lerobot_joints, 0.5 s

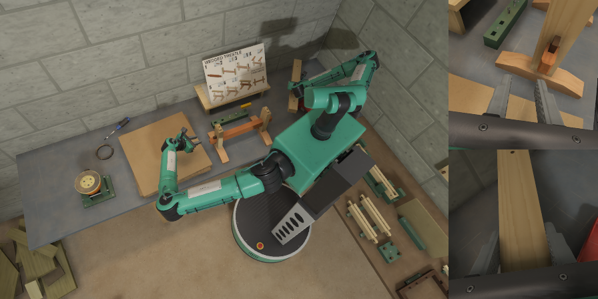R joints 80 72 -123 120 13 -82 -53, 493 -510 144, 50 -62 -61, -78 -63 0, 52. L joints 54 62 -79 94 -47 50 -89, 543 243 156, 2 -83 -56, -100 -1 -2, 30. Torso joints 720. Base. Camera -119 686 1527, 33 -33 -88, -64 -77 5
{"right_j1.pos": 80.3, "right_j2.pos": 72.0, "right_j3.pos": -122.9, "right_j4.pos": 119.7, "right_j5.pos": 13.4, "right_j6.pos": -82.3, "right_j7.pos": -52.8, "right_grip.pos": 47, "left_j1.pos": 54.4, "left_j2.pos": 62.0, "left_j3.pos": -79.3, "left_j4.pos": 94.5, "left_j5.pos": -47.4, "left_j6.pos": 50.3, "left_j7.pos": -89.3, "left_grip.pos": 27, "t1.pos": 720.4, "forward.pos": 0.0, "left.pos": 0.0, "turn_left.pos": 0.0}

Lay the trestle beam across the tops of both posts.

{"right_j1.pos": 89.2, "right_j2.pos": 68.6, "right_j3.pos": -115.4, "right_j4.pos": 128.4, "right_j5.pos": 25.9, "right_j6.pos": -95.5, "right_j7.pos": -59.6, "right_grip.pos": 38, "left_j1.pos": 54.2, "left_j2.pos": 62.0, "left_j3.pos": -79.3, "left_j4.pos": 94.4, "left_j5.pos": -47.4, "left_j6.pos": 50.3, "left_j7.pos": -89.4, "left_grip.pos": 27, "t1.pos": 721.5, "forward.pos": 0.0, "left.pos": 0.1, "turn_left.pos": 0.0}
